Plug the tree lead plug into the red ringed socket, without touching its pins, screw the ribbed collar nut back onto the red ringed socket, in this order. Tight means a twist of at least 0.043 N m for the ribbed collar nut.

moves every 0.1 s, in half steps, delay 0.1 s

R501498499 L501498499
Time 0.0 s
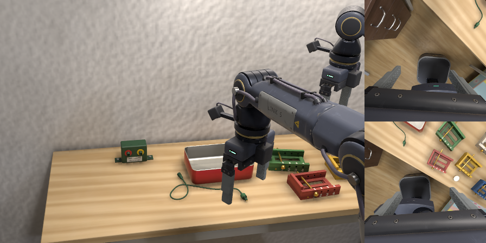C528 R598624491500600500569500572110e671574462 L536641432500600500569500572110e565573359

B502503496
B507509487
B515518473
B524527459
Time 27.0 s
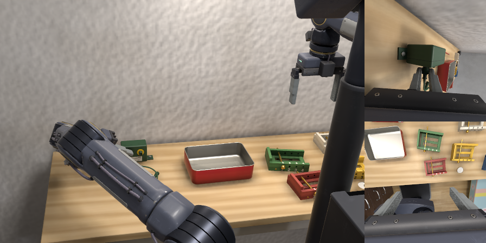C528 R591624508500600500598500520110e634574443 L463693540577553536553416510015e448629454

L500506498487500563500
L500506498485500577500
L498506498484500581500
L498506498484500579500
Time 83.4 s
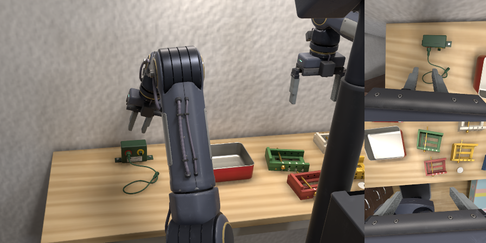C528 R591624508500600500598500520110e634574443 L469662529469594515594529518030e500581447

hold
hold
hold
hold
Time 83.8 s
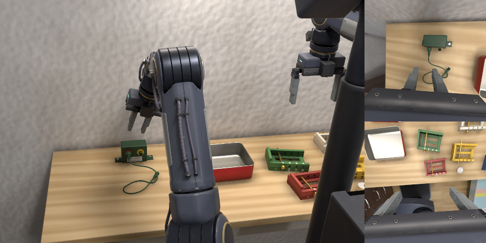C528 R591624508500600500598500520110e634574443 L469662529469594515594529518030e500581447

hold
hold
hold
hold
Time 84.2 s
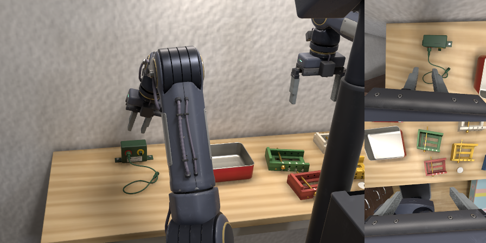C528 R591624508500600500598500520110e634574443 L469662529469594515594529518030e500581447

done
